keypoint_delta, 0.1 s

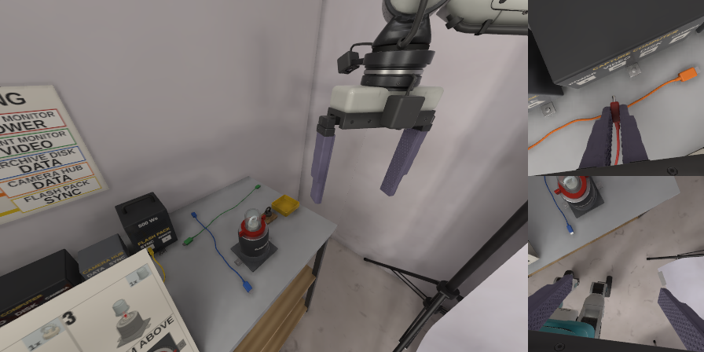R 159 182 255, 0 100 0, 99 0 16, 128. L -629 523 102, -13 96 24, 88 0 48, 12. Base. Camera 1392, 0 51 86, 100 0 0

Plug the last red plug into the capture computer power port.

L488501496472500489499500493 B500500500
